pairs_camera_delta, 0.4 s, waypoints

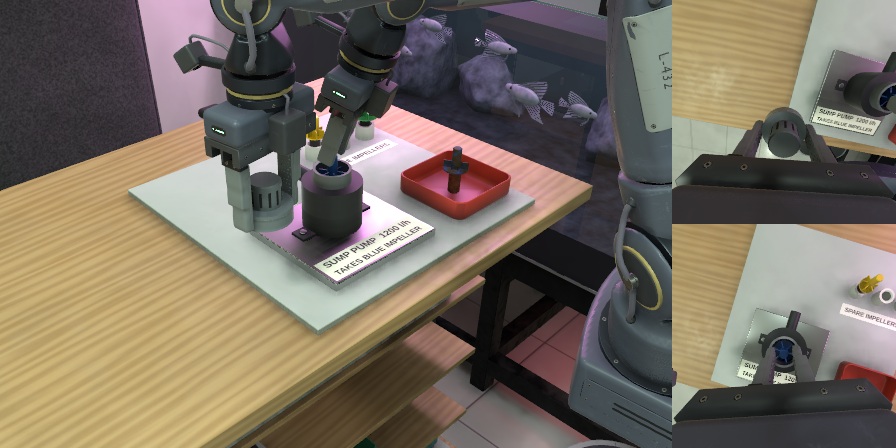R -3 -94 916, -29 72 63, 42 -50 76, 24. L -73 -20 765, 0 84 54, 63 -42 66, 58. Camera 549, 0 -84 -54

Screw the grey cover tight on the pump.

R: position x=+42 y=-27 z=-2 | L: position x=+5 y=-6 z=+10 grip=-10
